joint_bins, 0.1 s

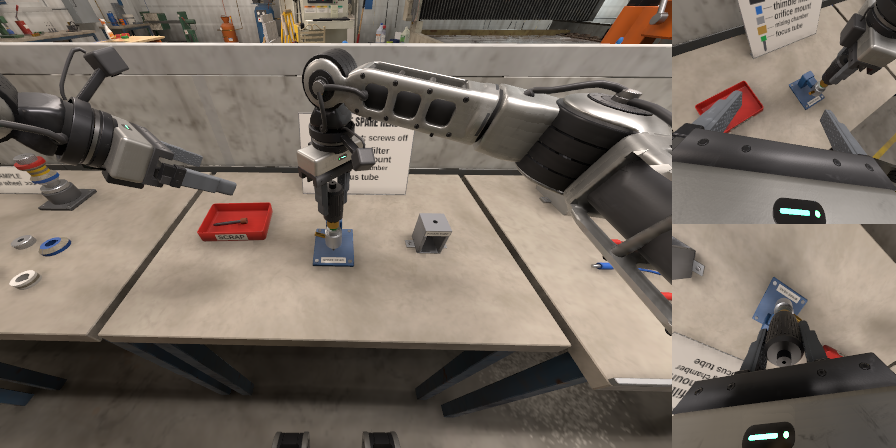R joints 92 10 -84 79 -89 97 -155, 466 5 172, 0 0 -100, -69 72 0, 41. L joints 48 69 -27 127 -93 69 6, 439 206 258, 53 -51 -67, -69 -72 0, 110. Torso joints 438. Base. Head 0 45. Camera 122 0 454, 71 0 -71, 0 -100 0

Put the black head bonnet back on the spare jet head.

125 129 126 129 125 125 128 72 128 128 128 128 128 128 128 255 128 128 128 128 128 128
